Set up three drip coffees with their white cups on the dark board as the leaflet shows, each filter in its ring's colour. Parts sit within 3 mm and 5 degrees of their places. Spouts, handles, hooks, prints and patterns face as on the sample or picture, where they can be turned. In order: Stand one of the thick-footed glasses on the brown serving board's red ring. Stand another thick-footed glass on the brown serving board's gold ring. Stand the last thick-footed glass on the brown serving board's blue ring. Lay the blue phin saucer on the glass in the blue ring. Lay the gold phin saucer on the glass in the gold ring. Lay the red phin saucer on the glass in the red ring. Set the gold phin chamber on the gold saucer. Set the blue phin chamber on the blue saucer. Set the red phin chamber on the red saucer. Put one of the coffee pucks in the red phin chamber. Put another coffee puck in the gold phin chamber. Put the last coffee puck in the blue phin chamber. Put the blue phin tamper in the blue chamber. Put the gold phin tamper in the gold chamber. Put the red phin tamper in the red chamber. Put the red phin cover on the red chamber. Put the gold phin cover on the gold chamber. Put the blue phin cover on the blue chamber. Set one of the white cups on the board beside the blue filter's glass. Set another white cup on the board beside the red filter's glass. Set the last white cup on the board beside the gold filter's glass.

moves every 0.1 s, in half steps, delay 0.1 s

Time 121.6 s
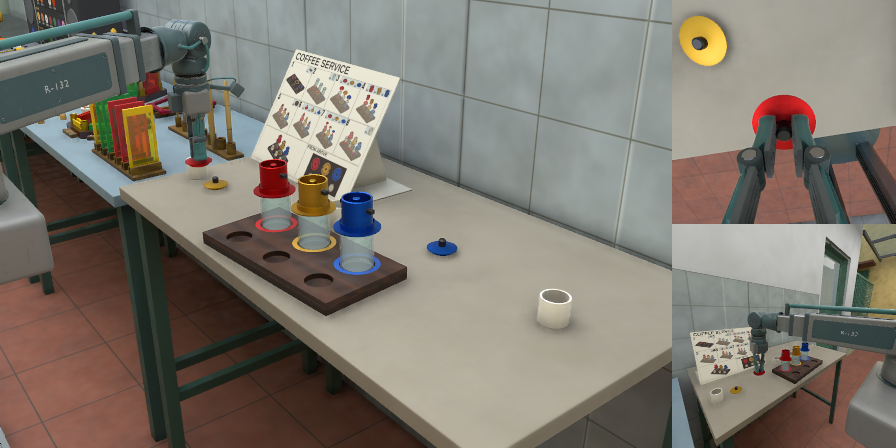C524 R428615608500600501546501411013e417558585

R600436411
R600440408
R604446406
R604454406497500500500
R606466405
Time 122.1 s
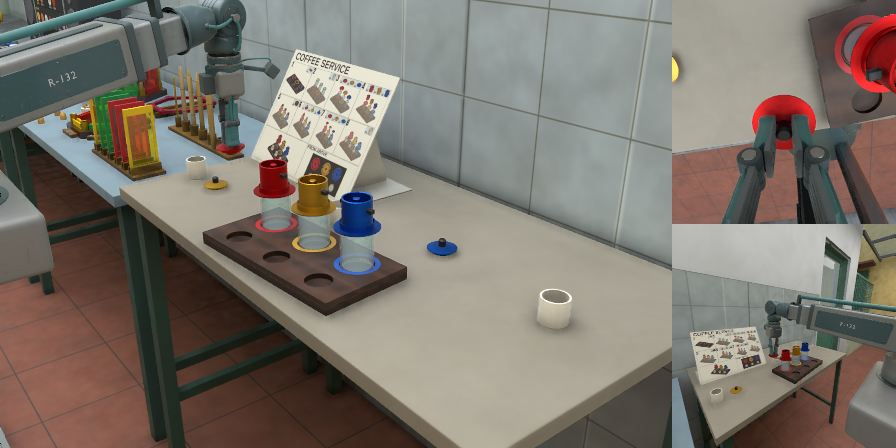C524 R450601588500600501546501411013e433548570

R600480408
R581498425
R557514447
R532516473
R514512488
